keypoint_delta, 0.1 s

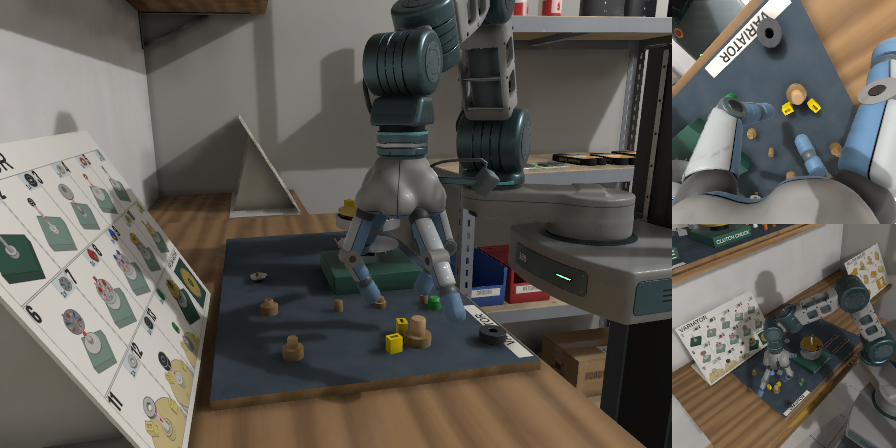R 74 220 577, 0 100 0, -95 0 -32, 47, tips 0 -30 158, 124 0 138, 0 36 158, -124 0 138. Base. Camera 1154, -1 24 97, 100 2 0

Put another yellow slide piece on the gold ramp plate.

R501514492490500495512500506t500505500i500500500m500492500r499500500 B500500500
